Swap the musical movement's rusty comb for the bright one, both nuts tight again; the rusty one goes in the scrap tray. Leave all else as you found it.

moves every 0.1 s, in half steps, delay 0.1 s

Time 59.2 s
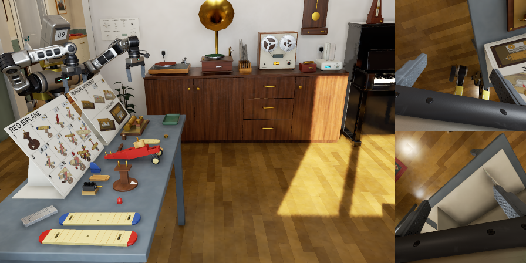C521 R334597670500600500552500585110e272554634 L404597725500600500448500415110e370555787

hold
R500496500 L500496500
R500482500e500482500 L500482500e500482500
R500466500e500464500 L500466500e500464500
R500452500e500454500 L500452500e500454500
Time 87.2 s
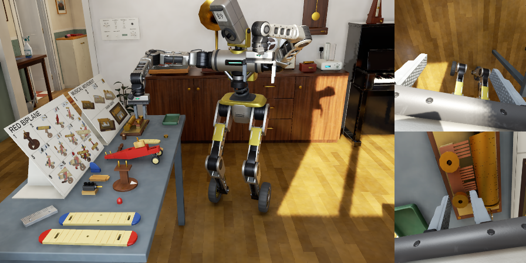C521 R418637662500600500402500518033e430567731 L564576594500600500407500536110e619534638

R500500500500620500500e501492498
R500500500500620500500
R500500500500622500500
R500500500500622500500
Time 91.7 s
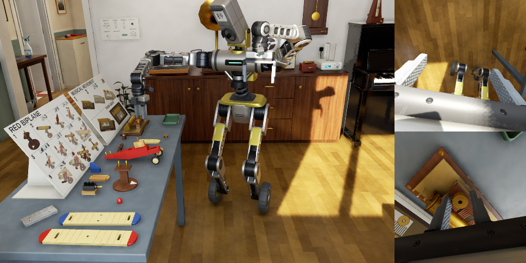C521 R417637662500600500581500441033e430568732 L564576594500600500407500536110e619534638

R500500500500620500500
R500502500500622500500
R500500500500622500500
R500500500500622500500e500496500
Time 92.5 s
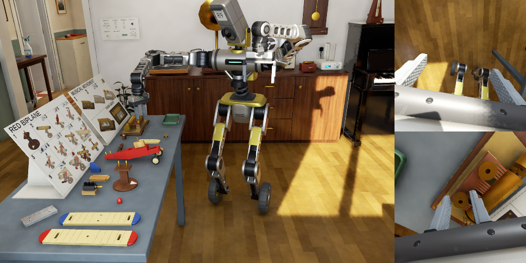C521 R418637662500600500425500434033e430568732 L564576594500600500407500536110e619534638

R501498498500620500500
R500500500500620500500
R500500500500622500500
R500500500500622500500
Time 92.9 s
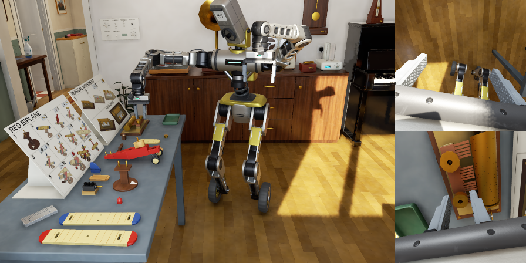C521 R418637662500600500401500517033e430567731 L564576594500600500407500536110e619534638

R500500500500622500500e502490501
R499500502500620500500
R500498500500620500500
R500500500500622500500
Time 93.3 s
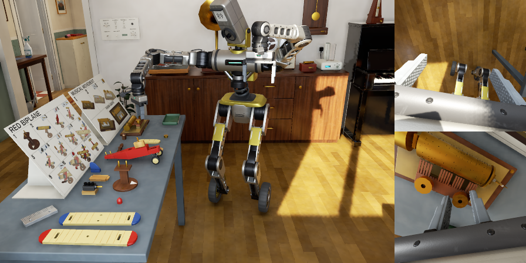C521 R417637662500600500452500587033e430566731 L564576594500600500407500536110e619534638

R500502500500622500500
R500500500500622500500
R500500500500620500500e501492496
R500500500500620500500
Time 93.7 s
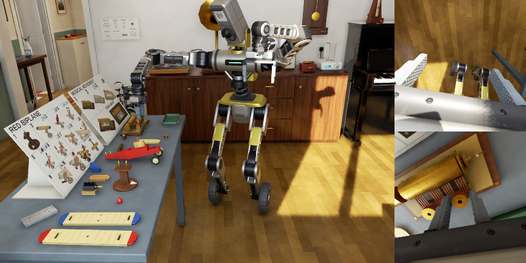C521 R417637662500600500539500592033e430566732 L564576594500600500407500536110e619534638

R501500498500614500479
R500500500501572498500
R500500500501526498500
R500500500500504500500
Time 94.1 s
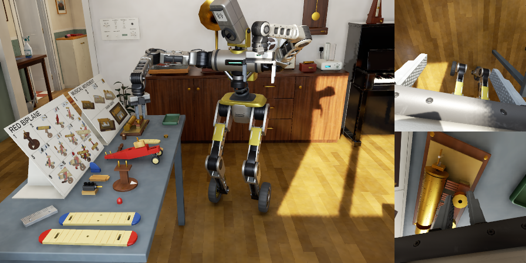C521 R418637662500600500587500550023e430565731 L564576594500600500407500536110e619534638

hold
hold
R500500500500450500500
R500500500500400500500
R500500500500380500500e500500500
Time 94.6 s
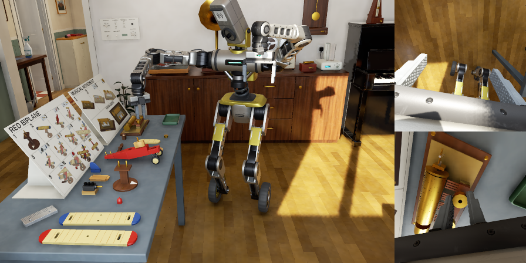C521 R418637662500600500579500561023e430566731 L564576594500600500407500536110e619534638

R500500500500380500500
R500500500500378500500
R500500500500378500500
R500500500500378500500e500500500
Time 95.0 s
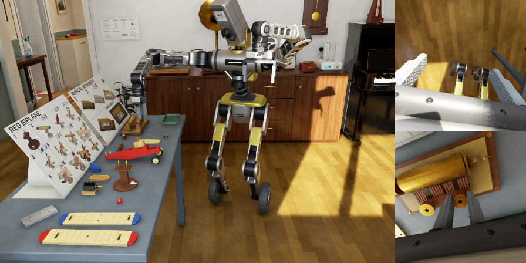C521 R418637662500600500502500600023e430566731 L564576594500600500407500536110e619534638

R500500500500380500500
R500500500500380500500
R500500500500378500500
R500500500500378500500e500500500
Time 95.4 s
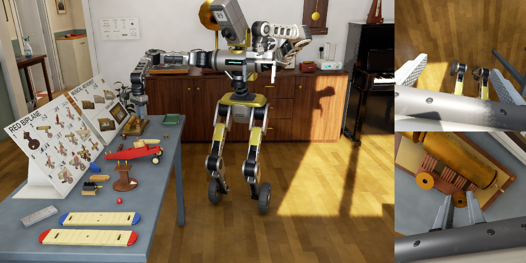C521 R418637662500600500424500565023e430567732 L564576594500600500407500536110e619534638

R500500500500378500500
R500500500500378500500
R500500500500378500500
R500500500500380500500e501496498
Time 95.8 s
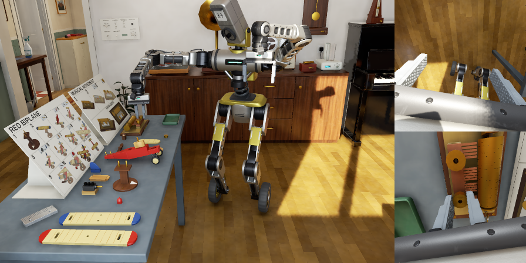C521 R417637662500600500402500480023e430567732 L564576594500600500407500536110e619534638

R500500500500380500500
R500500500500378500500
R500500500500378500500
R500500500500378500500
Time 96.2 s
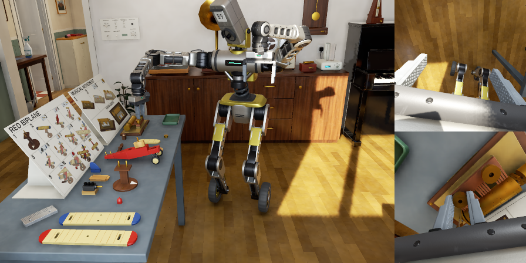C521 R417637662500600500454500411023e430567732 L564576594500600500407500536110e619535638

R500500500500378500500
R500500500500380500500e500498500
R502498501500380500500
R502498501500378500500
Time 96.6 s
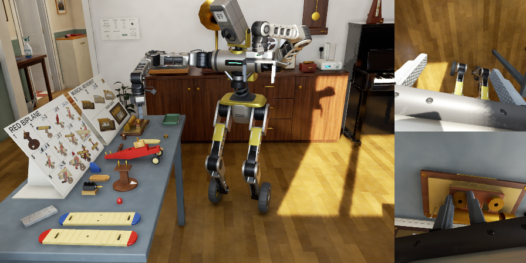C521 R417637662500600500540500409023e430568732 L564576594500600500407500536110e619534638

R502498501500386500510
R502500501500428500500
R500500500500474500500
hold
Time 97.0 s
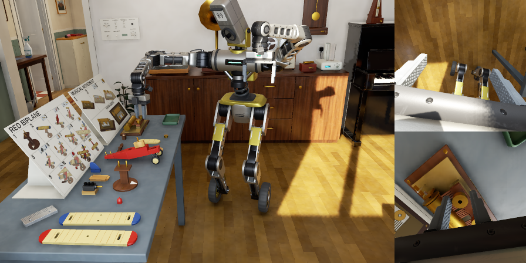C521 R418637662500600500592500461033e430569732 L564576594500600500407500536110e619534638

R500500500500508500500
R500500500500550500500e501490498
R500500500500596500500
R498498499500616500500
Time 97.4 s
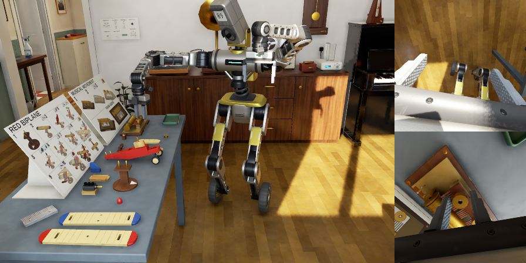C521 R418637662500600500586500449033e430568732 L564576594500600500407500536110e619534638

R500500500500620500500
R500500500500622500500
R500500500500622500500
R500500500498622499500e500496500
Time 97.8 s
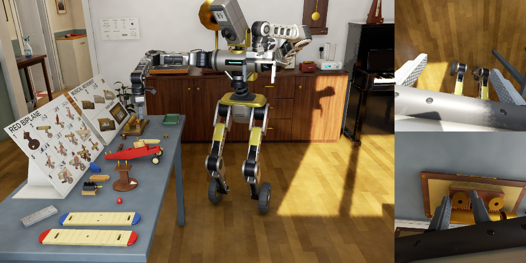C521 R418637662500600500516500401033e430568732 L564576594500600500407500536110e619534638

R500500500498622499500
R500500500500620500500
R500502500500620500500
R500502500500622500500e501492498
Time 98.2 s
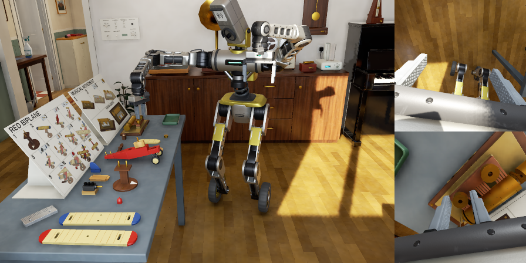C521 R418637662500600500433500426033e430568732 L564576594500600500407500536110e619534638

R500500500500622500500
R500498500500620500500
R500500500500620500500
R500500500500622500500
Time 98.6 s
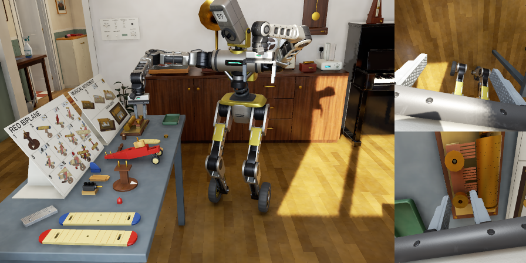C521 R418637662500600500400500495033e430567732 L564576594500600500407500536110e619534638

R500500500500622500500
R500500500500620500500e501490498
R500502500500620500500
R500500500500622500500
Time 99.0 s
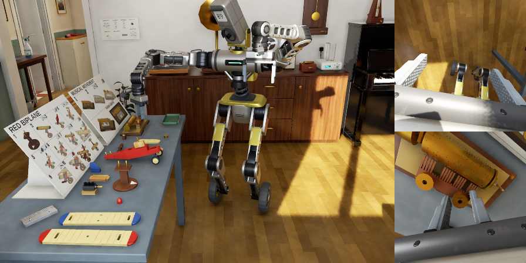C521 R417637662500600500442500582033e430566732 L564576594500600500407500536110e619534638

R500502500500622500500
R500500500500622500500
R500500500500620500500
R500500500500620500500e501492498
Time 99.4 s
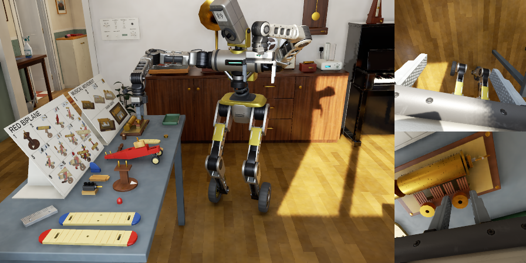C521 R417637662500600500528500596033e430566731 L564576594500600500407500536110e619534638

R500500500500614500479
R500498500498572499500
R500500500500526500500
R500500500500504500500
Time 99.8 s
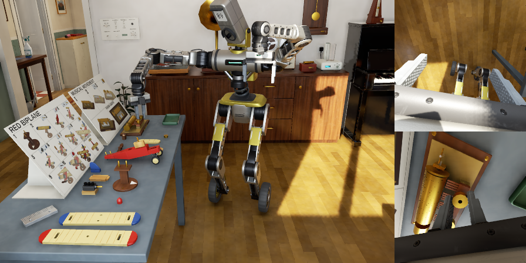C521 R418637662500600500584500554025e430565731 L564576594500600500407500536110e619534638

hold
hold
R500500500500450500500
R500500500500400500500
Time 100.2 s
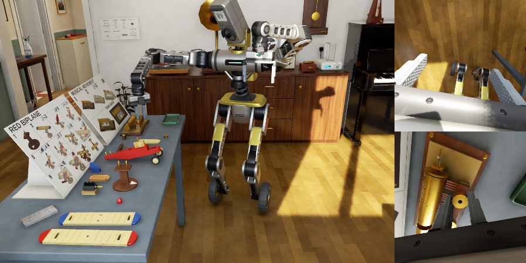C521 R418637662500600500585500553025e430565731 L564576594500600500407500536110e619534638

R500500500500380500500
R500500500500380500500e500500500
R500500500500380500500
R500500500500378500500
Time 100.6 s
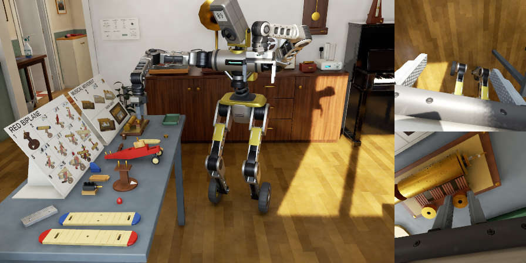C521 R418637662500600500525500597025e430566731 L564576594500600500407500536110e619534638

R500500500500378500500
R500500500500378500500e500500500
R500500500500378500500
R500500500500378500500
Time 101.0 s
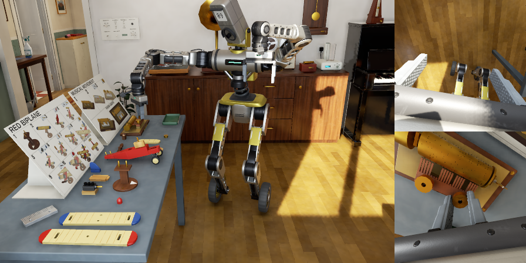C521 R418637662500600500431500572025e430567732 L564576594500600500407500536110e619534638

R500500500500380500500
R500500500500380500500e501496498
R500500500500378500500
R500500500499378502500
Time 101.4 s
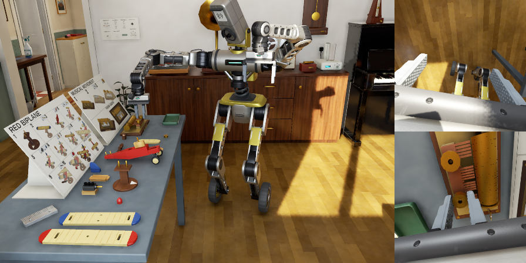C521 R418637662500600500400500503025e430567732 L564576594500600500407500536110e619534638

R500500500499378502500
R500500500500378500500
R500500500500378500500e500498500
R500500500500380500500
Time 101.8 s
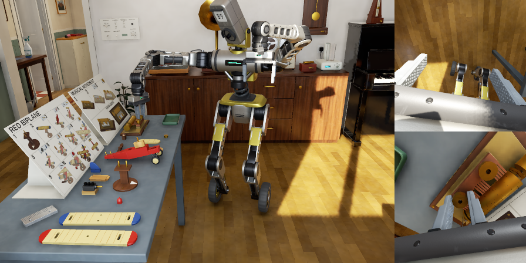C521 R417637662500600500445500417025e430568732 L564576594500600500407500536110e619535638

R500500500500380500500
R500500500500378500500
R502500501500378500500
R502500501500378500500e500498503
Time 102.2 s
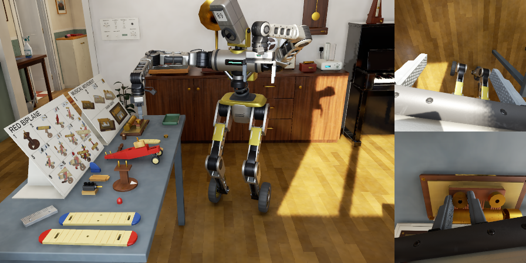C521 R417637662500600500530500405025e430568732 L564576594500600500407500536110e619534638

R502500501500378500500
R502500501500386500510
R502500501500428500508
hold
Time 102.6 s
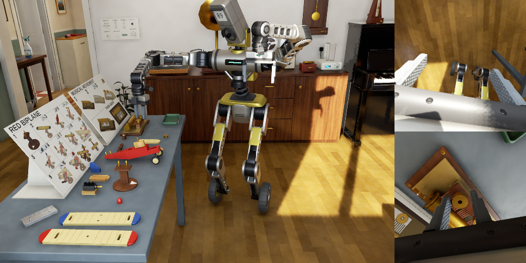C521 R418637662500600500591500459034e430569732 L564576594500600500407500536110e619534638

hold
R498500499500508500500
R498498499500550500500
R500500500500594500500e501492498
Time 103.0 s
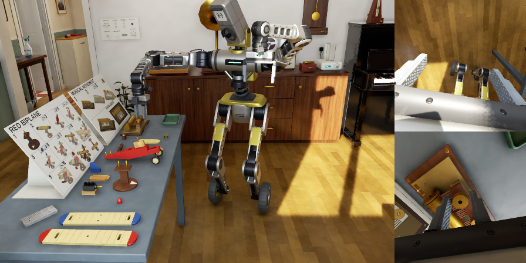C521 R418637662500600500592500461033e430569732 L564576594500600500407500536110e619534638

R500500500500616500500
R500500500500620500500
R500500500500622500500
R500500500500622500500
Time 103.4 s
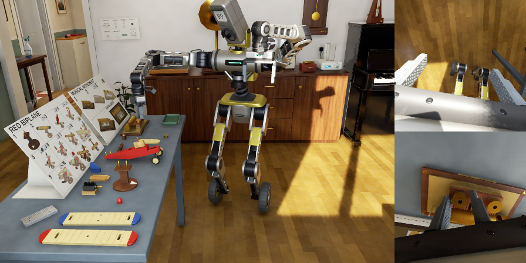C521 R417637662500600500528500404033e430568732 L564576594500600500407500536110e619534638

R500500500500622500500
R500500500500620500500e500496500
R500500500500620500500
R500500500499620502500
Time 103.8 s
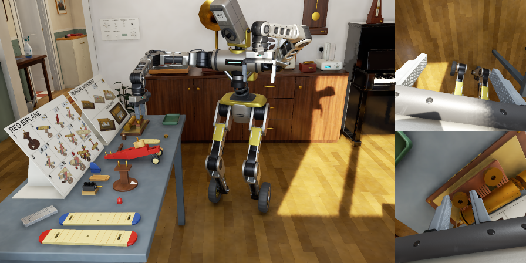C521 R417637662500600500442500418033e430568732 L564576594500600500407500536110e619534638

R500500500500622500500e502492501
R500500500500622500500
R501498498500620500500
R500500500500620500500
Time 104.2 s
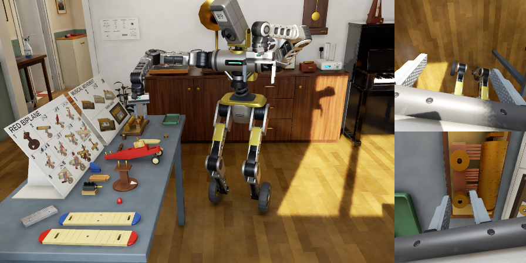C521 R418637662500600500400500494033e430567732 L564576594500600500407500536110e619534638

R499500502500622500500
R500500500500622500500
R500500500500620500500e501490498
R500500500500620500500
